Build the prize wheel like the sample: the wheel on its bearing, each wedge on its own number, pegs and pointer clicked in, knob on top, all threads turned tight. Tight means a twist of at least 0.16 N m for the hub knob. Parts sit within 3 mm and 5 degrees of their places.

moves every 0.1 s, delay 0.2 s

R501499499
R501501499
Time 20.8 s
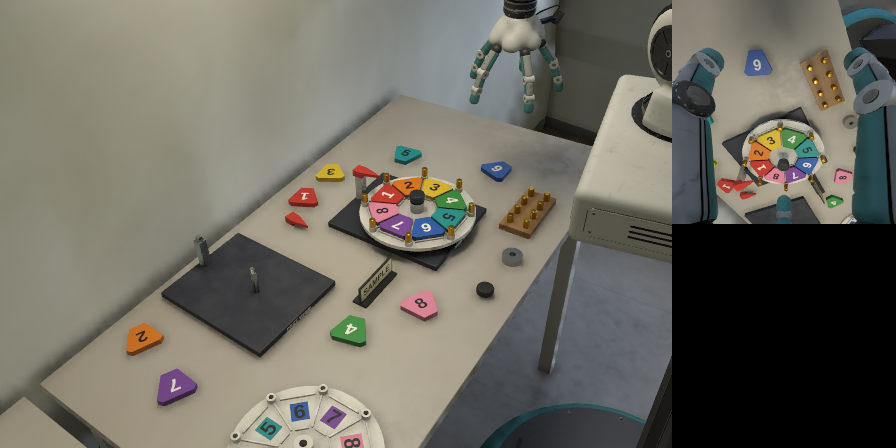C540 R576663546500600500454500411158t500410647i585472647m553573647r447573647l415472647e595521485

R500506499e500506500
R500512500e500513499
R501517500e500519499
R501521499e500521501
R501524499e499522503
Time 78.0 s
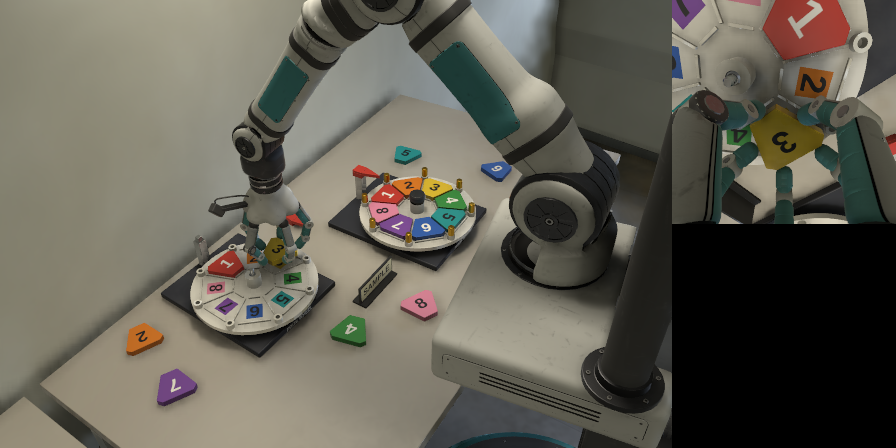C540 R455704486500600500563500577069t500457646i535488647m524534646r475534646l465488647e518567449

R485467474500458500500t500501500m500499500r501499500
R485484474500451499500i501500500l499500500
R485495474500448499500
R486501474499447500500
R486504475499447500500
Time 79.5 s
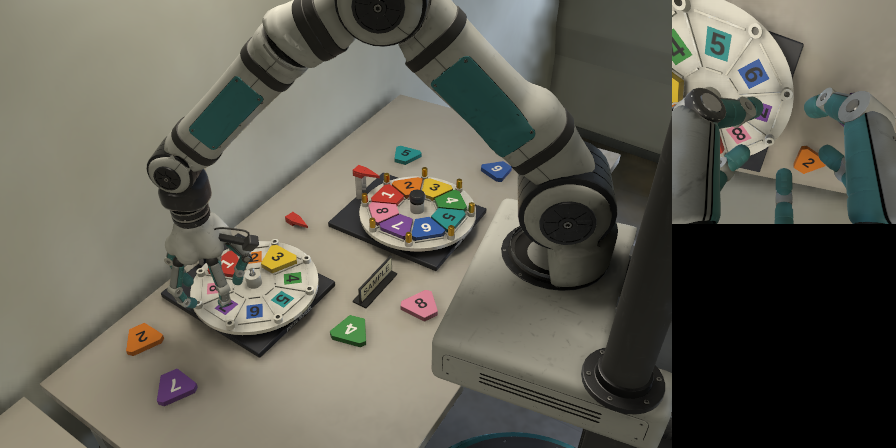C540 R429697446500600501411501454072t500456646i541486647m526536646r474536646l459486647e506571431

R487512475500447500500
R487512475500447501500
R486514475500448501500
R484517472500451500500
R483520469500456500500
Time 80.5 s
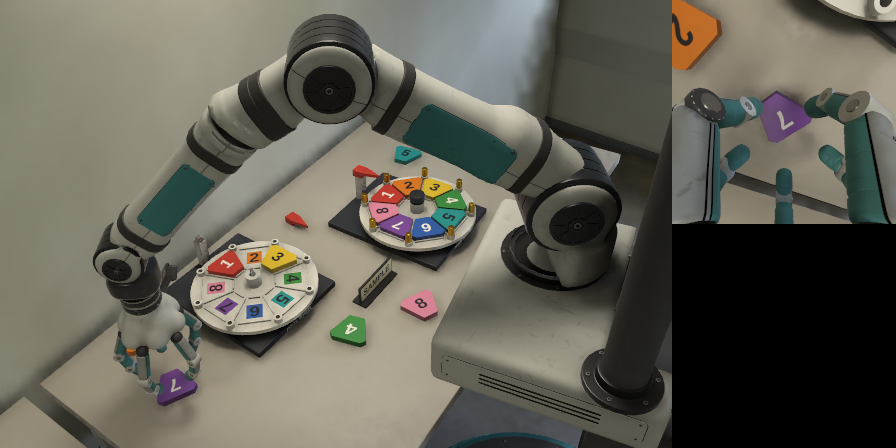C540 R413715420500600500546500411072t500456646i541486647m526536646r474536646l459486647e492587420

hold
hold
hold
R501498501
hold
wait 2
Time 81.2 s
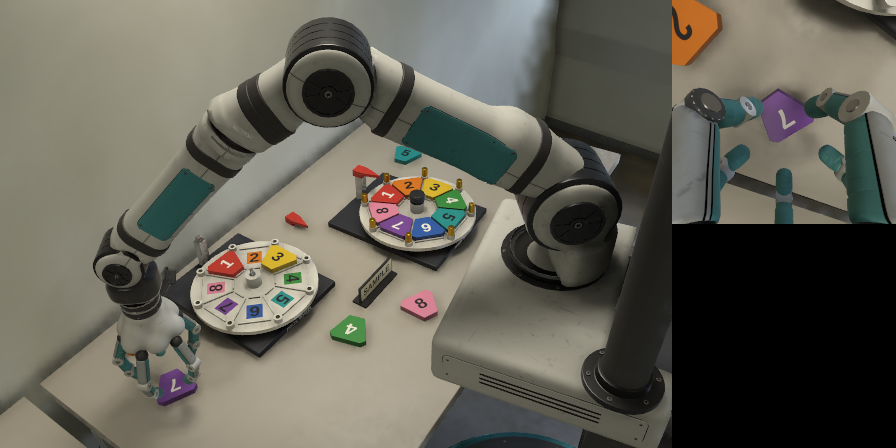C540 R413714420500600501545501411072t500456646i541486647m526536646r474536646l459486647e492587420

R501504501
R502510502
R502518502
R501523502
R501520501
R502512500
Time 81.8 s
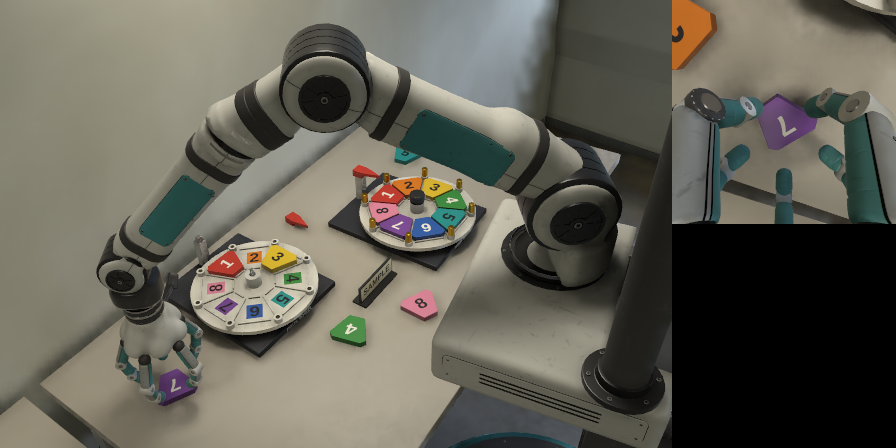C540 R413721421500600501545500411072t500456646i541486647m526536646r474536646l459486647e489591420

R502505500
hold
hold
hold
Rt500503500i497501500m498498500r502497500l503501500
Rt500504500i495502500m497497500r503496500l505502500
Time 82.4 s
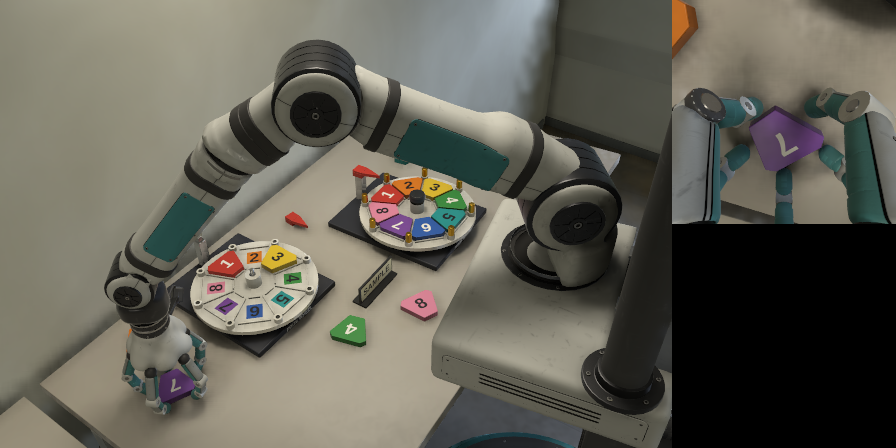C540 R413726421500600501545501411072t500456646i541486647m526536646r474536646l459486647e488593420

Rt500504500m497497500
Rt500504500i495502500m497497500r503496500l505502500
Rt500504500i495502500m498497500r503496500l505502500
Rt500499500i495502500m498496500r499500500l505502500
Ri495502500m501500500r499501500l505502500
Ri495501500l505502500
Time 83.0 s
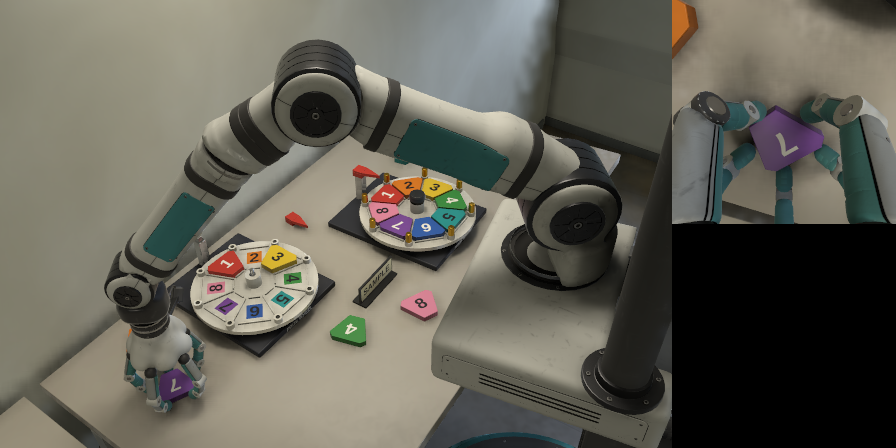C540 R413726421500600501545501411063t500461647i534489647m523532646r477532647l466489647e488593420

Ri495501500l500500499
Rt500504499i495501498m496495499r504495499l505502498
R501499500t500508497i489503495m492489496r507490496l511503495
R501498500t500512496i485505492m490486494r510486494l517505493
R501495500i486505494m491487495
R501490501t500510497
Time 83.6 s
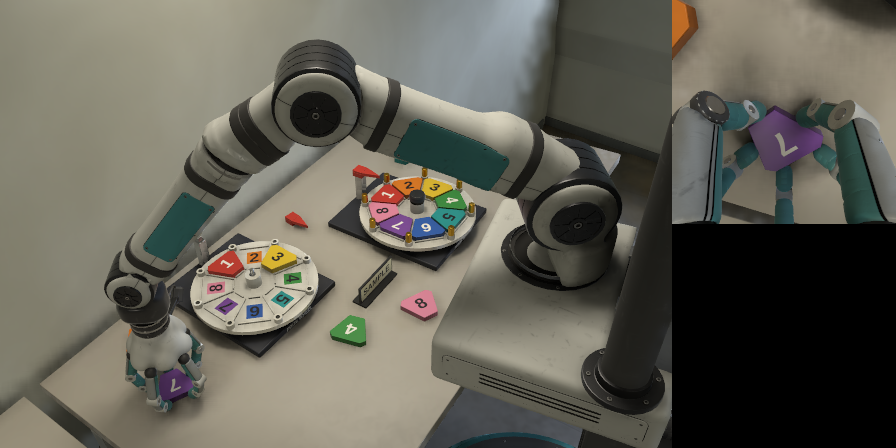C540 R413726421500600501545500411060t500461646i530490646m522530646r478531646l468490646e488593420

R502479504m493488496r507488496
R505469510499504500500
R512464523499520500500
R518465537500538500500
R522473547500547500500
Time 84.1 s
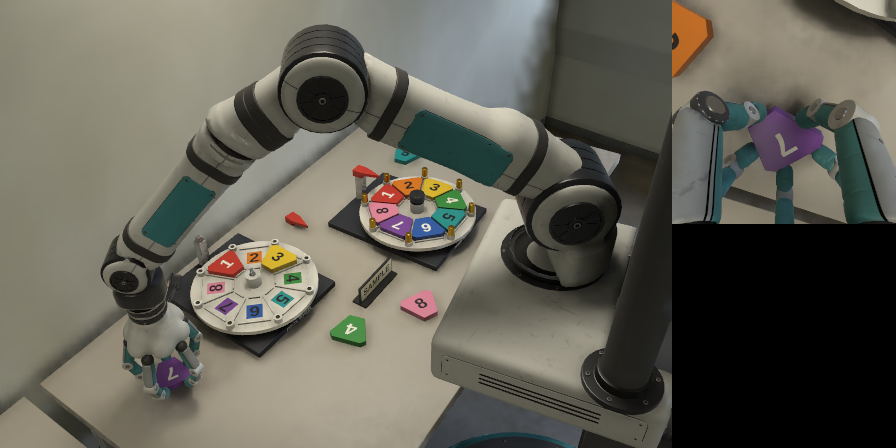C540 R414716424500600500539500408059t500461646i530490646m521530646r479530646l469490646e493584423

R524484551500550500500
R524491551500549500500m494487495r506488496
R523496548500543499500
R518501536500527499500
R511505521500512500500
